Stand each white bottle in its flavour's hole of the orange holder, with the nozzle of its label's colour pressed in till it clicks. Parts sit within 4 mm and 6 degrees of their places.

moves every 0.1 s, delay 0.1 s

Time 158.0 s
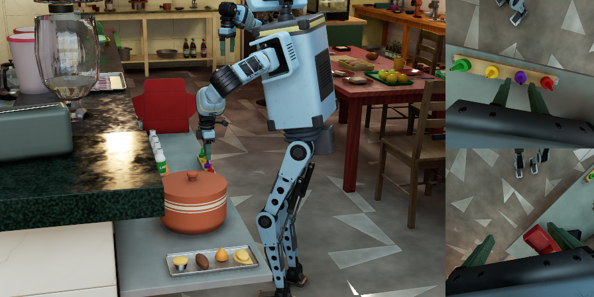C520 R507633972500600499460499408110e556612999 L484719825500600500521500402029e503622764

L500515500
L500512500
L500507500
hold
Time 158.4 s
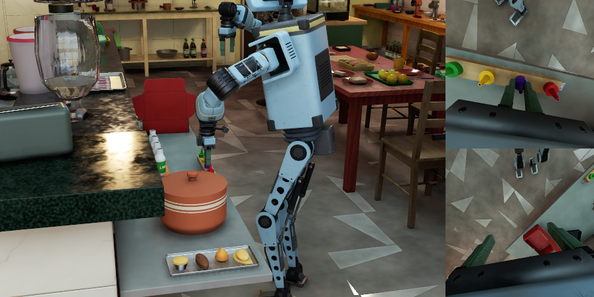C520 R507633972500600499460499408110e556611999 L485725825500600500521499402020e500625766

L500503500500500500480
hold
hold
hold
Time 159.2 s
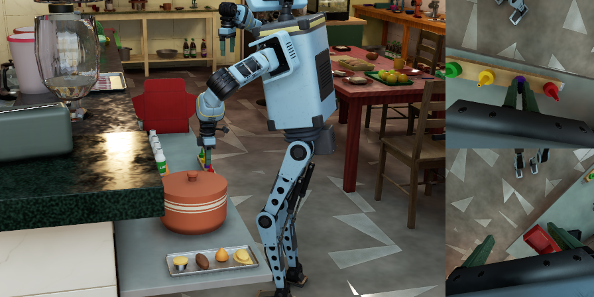C520 R507634972500600499460499408110e556612999 L485725825500600499521499402011e500625766

L493470501
L488462502
L481456503
L475454503
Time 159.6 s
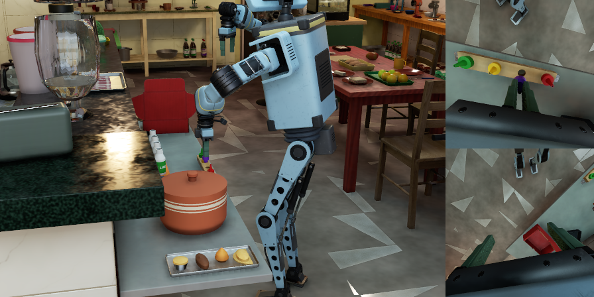C520 R507633972500600499460499408110e556611999 L482714825500600500521500402011e504621763

L471454503
L468457504
L462462506
L457470506
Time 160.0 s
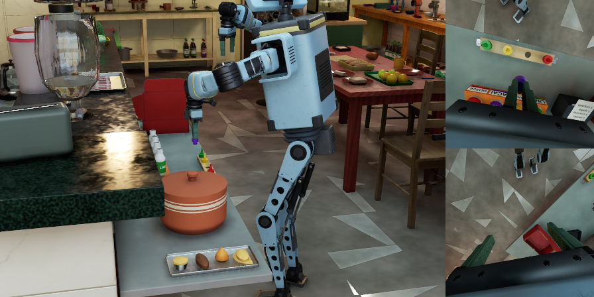C520 R507633972500600499460499408110e556611999 L470694827500600500521500402011e504617763

L452476507e476496517
L449481507e473495521
L448485507
L449489507
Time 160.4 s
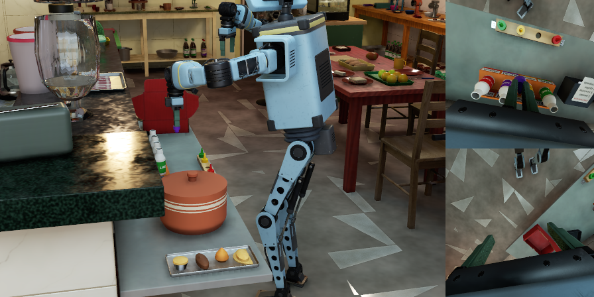C520 R507633972500600499460499408110e556612999 L449683830501600500521500402010e495615770

L454494507
L464499505
L479504503
L491507501
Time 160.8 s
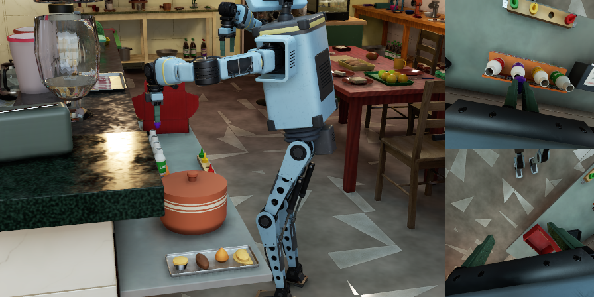C520 R507634972500600499460499408110e556611999 L430680832501600500521500402010e484616780

L498509499
L500508500
L500505500
hold
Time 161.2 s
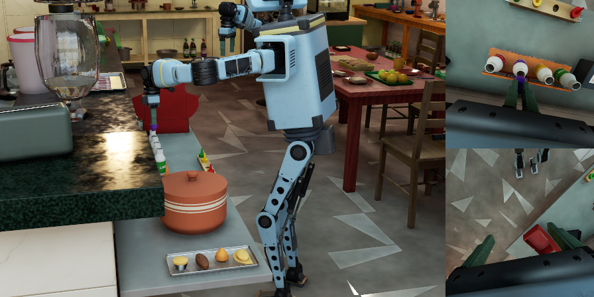C520 R507633971500600499460499408110e556611999 L428683832500600500521500402010e483617782

hold
hold
hold
L501507499
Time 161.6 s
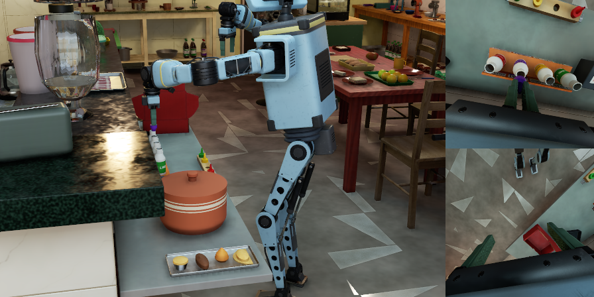C520 R507633972500600499460499408110e556611999 L427683832500600500521500402010e483617782

L501514499
L501518499
L500517499
L500516499
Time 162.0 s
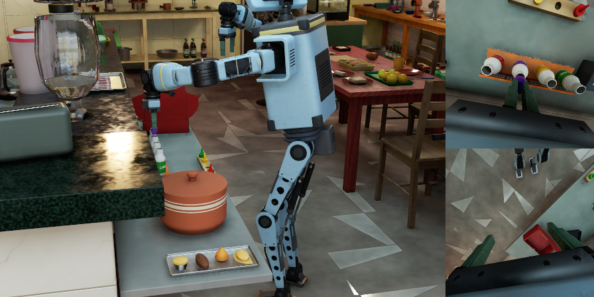C520 R507633972500600499460499408110e556612999 L428688832500600500521500402010e483618782

L500513500
L501508500
hold
hold
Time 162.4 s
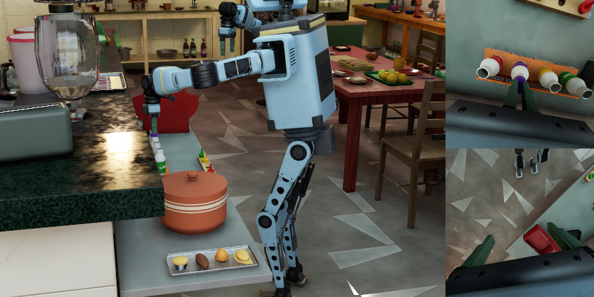C520 R508633972500600499460499408110e556611999 L428692832500600500521500402010e483620782

hold
hold
L501510500
L500515500
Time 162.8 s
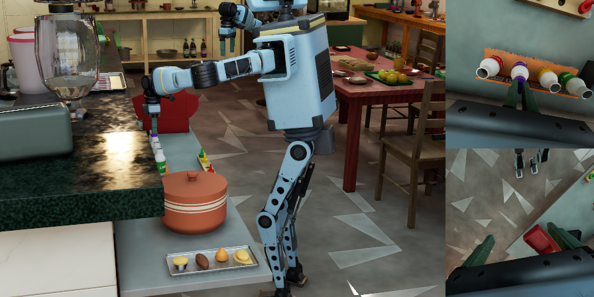C520 R507634972500600499460499408110e556612999 L428692832500600500521500402010e483620782

L501520500
L501524499
L501524499
L501523499
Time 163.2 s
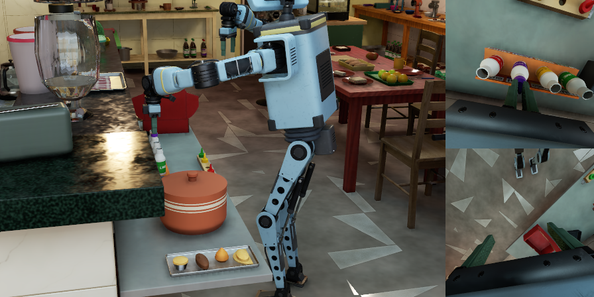C520 R508634972500600499460499408110e556611999 L428692832499600500521500402010e483620783

L501519499
L501513499
L501508499e500498500
L501502499
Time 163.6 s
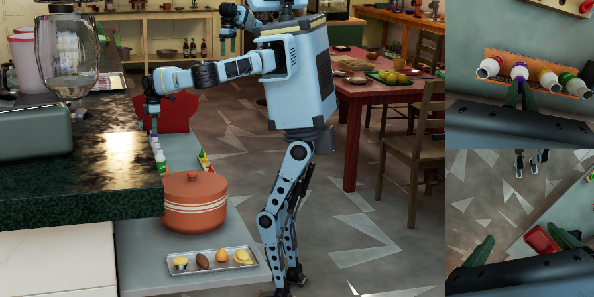C520 R508634972500600499460499408110e556612999 L428692832499600500521500402010e483620783

L500497500
L500493500
L500492500
hold
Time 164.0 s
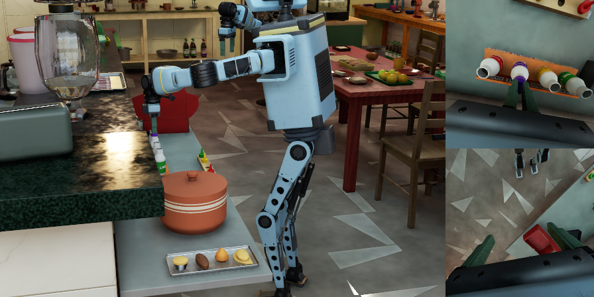C520 R507633972500600499460499408110e556611999 L428691832500600500521500402010e483619782

hold
hold
hold
hold
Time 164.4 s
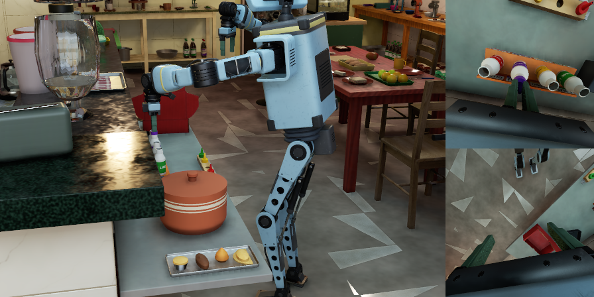C520 R507633972500600499460499408110e556611999 L428690832500600500521500402010e483618782

hold
L500505500
L500509500
L501507500
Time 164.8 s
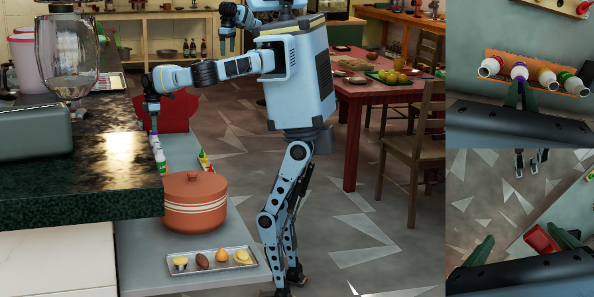C520 R507633972500600499460499408110e556611999 L428691832500600500521500402010e483619782

L501503500500500500510
hold
hold
hold
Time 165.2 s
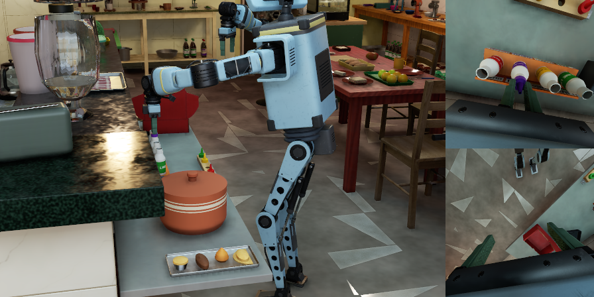C520 R507633972500600499460499408110e556611999 L428692832500600500521500402020e483619782

hold
hold
L500490500
L502481500500500500527
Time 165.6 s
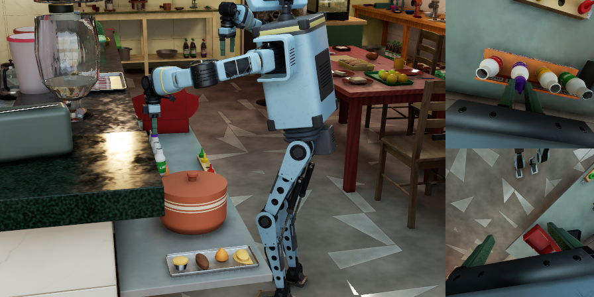C520 R507633972500600499460499408110e556611999 L428692832500600500521500402020e483619782

L514479503
L529484506
L542494507
L551503509
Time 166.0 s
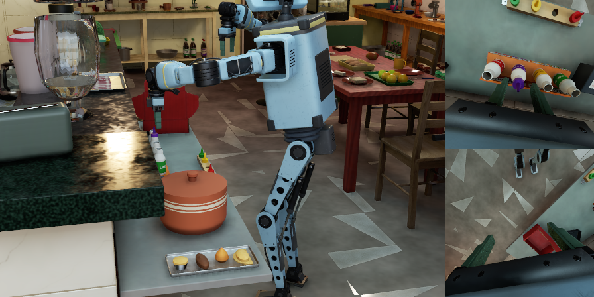C520 R507633972500600499460499408110e556611999 L434685833500600500521500402047e486617779

L554510509
L554515510
L551521510
L548527509
